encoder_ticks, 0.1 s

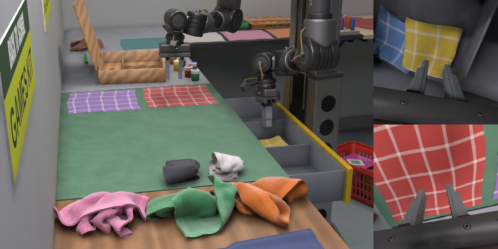R joints -5 15 -31 114 40 -103 -83, 340 -226 875, 4 -1 -100, 97 -23 4, 36. L joints 5 14 -99 93 45 -92 41, 120 88 754, 5 22 -97, -22 -95 -23, 26. Torso joints 933. Base. Camera 1101 1709 1437, -36 -87 -34, -92 39 -1
1986,2219,1697,3344,2499,881,1104,36,2100,2208,918,3103,2560,1004,2512,26,933,0,0,2048

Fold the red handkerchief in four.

1986,2220,1696,3345,2499,881,1105,36,2089,2240,938,3151,2559,1020,2494,29,933,0,0,2048
